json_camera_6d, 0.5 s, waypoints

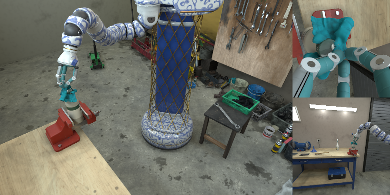R -375 -59 904, -22 96 17, -97 -20 -15, 5, tips 0 -3 148, 11 8 148, -10 10 147. Camera 779, 0 -80 -60
{"arm": {"position": [-0.375, -0.059, 0.904], "rotation": [0.107, 0.193, -0.975, -0.970, -0.197, -0.145], "gripper": 0.005, "thumb": [0.000, -0.003, 0.148], "index": [0.011, 0.008, 0.148], "middle": [-0.010, 0.010, 0.147]}}

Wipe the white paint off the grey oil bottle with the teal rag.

{"arm": {"position": [-0.383, -0.052, 0.897], "rotation": [0.106, 0.193, -0.975, -0.970, -0.198, -0.144], "gripper": 0.036, "thumb": [0.000, 0.026, 0.127], "index": [-0.023, -0.013, 0.119], "middle": [0.021, -0.013, 0.120]}}
